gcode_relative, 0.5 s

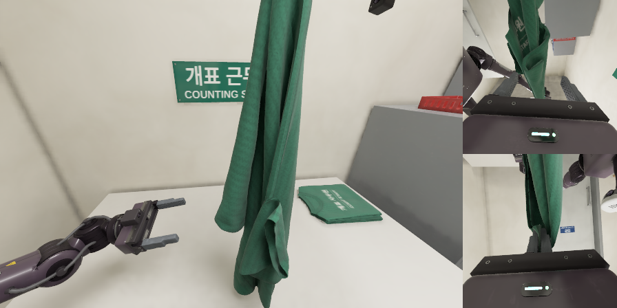R 445 -54 782, -27 85 -44, -95 -30 0, 4. L 433 156 346, 10 -98 19, 98 14 17, 90. Base. Head 3 24. Camera 147 6 651, 91 5 -41, 5 -100 0

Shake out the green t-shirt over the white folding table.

T1 G91 G1 X0.0 Y0.0 Z0.0 A0.0 B0.0 C0.0 S5.8
T2 G91 G1 X-4.8 Y-21.1 Z-13.8 A-14.0 B-7.6 C9.7 S86.1
